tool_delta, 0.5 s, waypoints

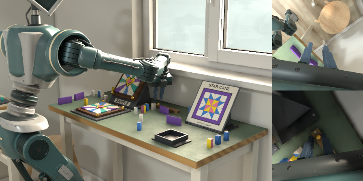R 104 514 1899, -10 96 27, 94 0 34, 23. L -494 418 2097, 0 100 -1, 18 1 98, 28. Base. Camera 572, 0 25 97, 100 2 0

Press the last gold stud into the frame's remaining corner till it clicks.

R497499508500500500500 L500500500 B500500500
